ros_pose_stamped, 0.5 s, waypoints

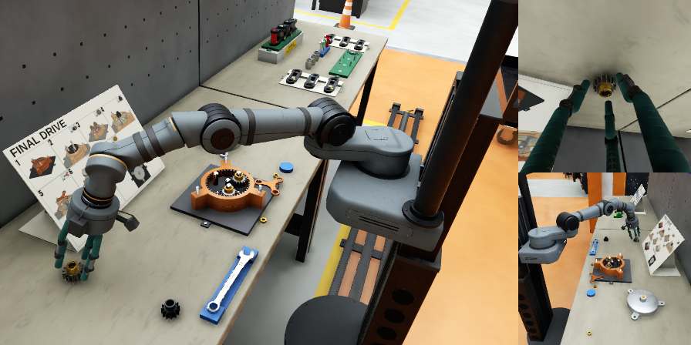R 657 493 36, 27 23 -93, -91 37 -18, 61. Base. Camera 59 974 818, 26 -77 -58, -92 -38 8
pose: {position: {x: 0.6573, y: 0.4929, z: 0.0363}, orientation: {x: -0.562, y: 0.807, z: 0.016, w: 0.181}}
gripper: {position: 0.0605}
base: {forward: 0.0000, left: 0.0000, turn_left: 0.000}

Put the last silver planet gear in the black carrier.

pose: {position: {x: 0.6601, y: 0.4950, z: 0.0285}, orientation: {x: -0.562, y: 0.807, z: 0.016, w: 0.182}}
gripper: {position: 0.0385}
base: {forward: 0.0000, left: -0.0001, turn_left: 0.000}
